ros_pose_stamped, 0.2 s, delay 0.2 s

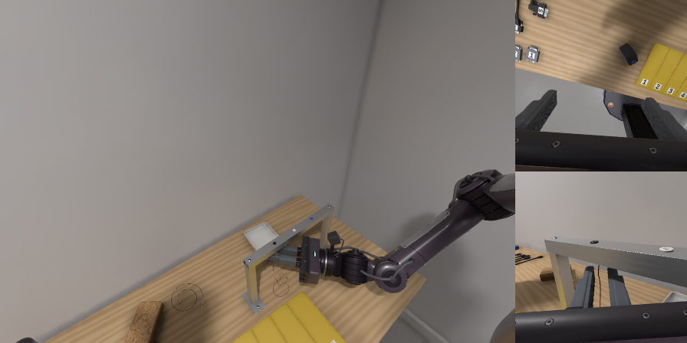R 503 -116 143, 85 52 4, 52 -86 0, 16. L 424 320 344, 0 0 -100, 0 -100 0, 110. Base. Camera 245 194 671, 59 -60 -55, -73 -68 -4
right_pose: {position: {x: 0.5033, y: -0.1157, z: 0.1425}, orientation: {x: -0.666, y: -0.185, z: -0.696, w: 0.195}}
right_gripper: {position: 0.0160}
left_pose: {position: {x: 0.4241, y: 0.3196, z: 0.3438}, orientation: {x: 1.000, y: 0.000, z: -0.001, w: 0.000}}
left_gripper: {position: 0.1100}
base: {forward: 0.0000, left: 0.0000, turn_left: 0.000}

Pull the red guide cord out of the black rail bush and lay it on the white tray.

right_pose: {position: {x: 0.5031, y: -0.1163, z: 0.1417}, orientation: {x: -0.687, y: -0.102, z: -0.712, w: 0.104}}
right_gripper: {position: 0.0350}
left_pose: {position: {x: 0.4239, y: 0.3199, z: 0.3438}, orientation: {x: 1.000, y: 0.000, z: -0.001, w: 0.001}}
